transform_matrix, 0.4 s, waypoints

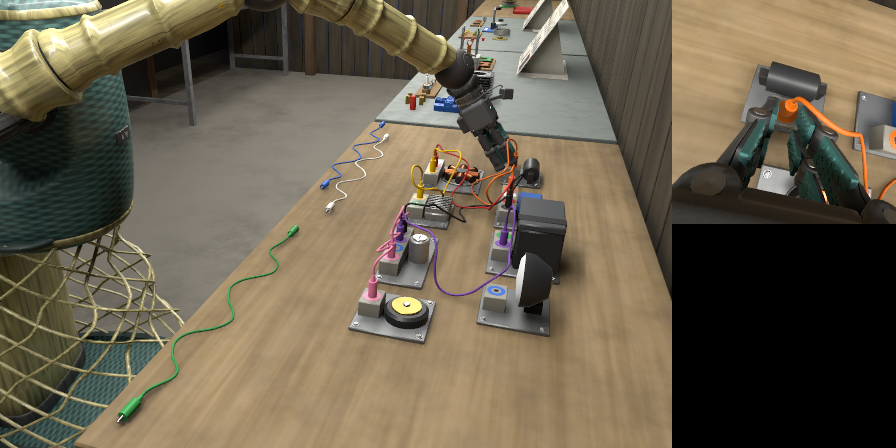R 1015 158 47, 55 -11 -83, -23 -97 -2, 22. Base. Camera 755 -1140 501, -8 89 -44, 100 10 0
matrix: 0.803 -0.226 0.551 1.015 -0.200 -0.974 -0.109 0.158 0.562 -0.023 -0.827 0.047; gripper: 0.022
base: 0.000 0.000 0.000

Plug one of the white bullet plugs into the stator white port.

matrix: 0.803 -0.235 0.547 1.001 -0.216 -0.971 -0.099 0.162 0.555 -0.039 -0.831 0.085
